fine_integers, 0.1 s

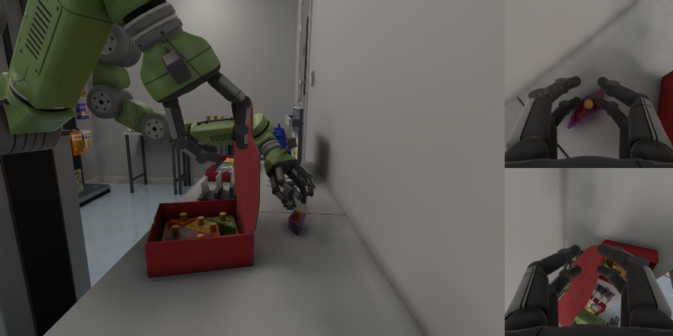R 541 -210 1029, 37 38 -85, -80 -33 -50, 24, tips 18 -20 146, 18 20 147, -18 20 147, -18 -20 146. L 645 116 848, 55 -52 -66, -69 -72 -1, 24, tips 18 20 147, 18 -20 147, -18 -20 147, -18 20 146. Base. Camera 654 -579 1083, -19 96 -23, 98 20 1
54065,-20998,102894,-21936,13816,-1627,2379,1843,-1975,14629,1842,2004,14673,-1842,2047,14650,-1842,-2030,14645,64549,11604,84770,24264,-9767,11060,2382,1842,1988,14676,1842,-1994,14676,-1842,-2029,14674,-1842,2006,14645,0,0,0

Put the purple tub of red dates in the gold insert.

54047,-21002,102905,-21937,13815,-1631,2385,1843,-1982,14628,1842,1990,14592,-1842,2059,14712,-1842,-2039,14641,64538,11588,83697,24262,-9768,11064,2406,1842,1963,14679,1842,-2032,14677,-1842,-2003,14674,-1842,2058,14648,0,0,1
